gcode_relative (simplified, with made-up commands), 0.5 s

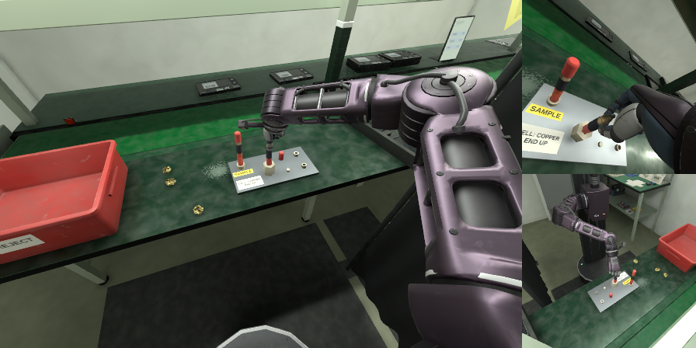R 609 -121 881, 0 0 -100, 98 -18 0, 5, tips 11 27 104, 14 52 105, 6 37 55, -8 34 50, -18 34 45. Camera 123 -22 1275, 68 -10 -72, -15 -99 -1

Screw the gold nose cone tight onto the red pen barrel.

G91 G1 X-0.2 Y0.6 Z-0.3 A0.5 B-0.1 C-48.6 S0.0
M100 (thumb) -0.3 -2.3 1.0
M100 (index) -1.1 2.5 1.0
M100 (middle) 0.0 1.0 -0.4
M100 (ring) -1.0 0.9 -1.7
M100 (little) -0.3 0.9 -1.6
